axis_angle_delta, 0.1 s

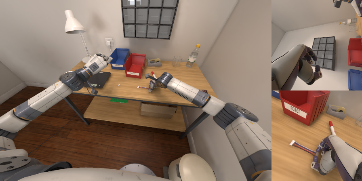R 659 -19 736, 0 31 -95, 100 0 0, 6, tips 18 31 107, 18 61 108, 6 43 68, -9 40 60, -21 40 54. L 614 260 981, 98 0 -17, -10 82 -56, 6, tips 17 -32 106, 18 -63 108, 6 -44 74, -10 -40 66, -21 -39 60. Head 8 46. Camera 129 12 1248, 69 10 -71, 15 -99 0

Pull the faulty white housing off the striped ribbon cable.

right position: -0.2 0.2 1.1; rotation: 0.66 0.10 0.74 3.4; gripper: 0.0; thumb: 0.0 0.6 -0.3; index: 0.1 -0.8 -0.4; middle: 0.0 0.0 -0.3; ring: 0.0 0.0 -0.2; little: 0.0 0.0 -0.1
left position: -0.9 -0.7 -1.3; rotation: 0.93 -0.30 -0.20 6.3; gripper: 0.6; thumb: 0.0 0.0 0.0; index: 0.0 0.0 0.0; middle: 0.0 0.0 0.0; ring: 0.0 0.0 0.0; little: 0.0 0.0 -0.1
